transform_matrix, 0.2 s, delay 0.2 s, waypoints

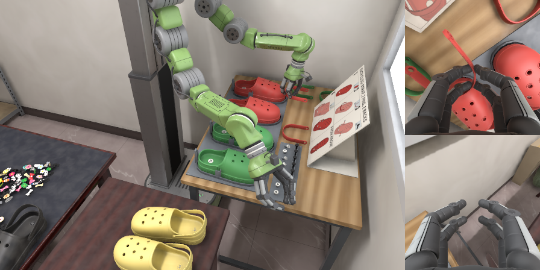R 581 -585 202, 63 -48 -61, -65 -76 -8, 21, tips 18 -19 147, 18 19 147, -18 19 147, -18 -19 147. L 519 150 89, -8 -4 -100, -60 -80 8, 0, tips 19 8 145, 18 -7 146, -18 -8 146, -18 8 146. Base. Camera 557 -1125 898, -27 70 -66, 94 34 -3
right matrix: 0.426 -0.651 0.628 0.581 -0.446 -0.755 -0.481 -0.585 0.787 -0.075 -0.612 0.202; gripper: 0.021; thumb: 0.018 -0.019 0.147; index: 0.018 0.019 0.147; middle: -0.018 0.019 0.147; ring: -0.018 -0.019 0.147
left matrix: 0.799 -0.595 -0.080 0.519 -0.600 -0.799 -0.043 0.150 -0.039 0.083 -0.996 0.089; gripper: 0.000; thumb: 0.019 0.008 0.145; index: 0.018 -0.007 0.146; middle: -0.018 -0.008 0.146; ring: -0.018 0.008 0.146
base: 0.000 0.000 0.000

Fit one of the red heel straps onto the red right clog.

right matrix: 0.426 -0.651 0.628 0.581 -0.446 -0.755 -0.480 -0.586 0.787 -0.076 -0.612 0.202; gripper: 0.022; thumb: 0.018 -0.018 0.146
left matrix: 0.798 -0.595 -0.101 0.434 -0.601 -0.798 -0.048 0.096 -0.052 0.099 -0.994 0.145; thumb: 0.018 -0.011 0.135; index: 0.018 0.021 0.128; middle: -0.018 0.023 0.127; ring: -0.018 -0.023 0.127
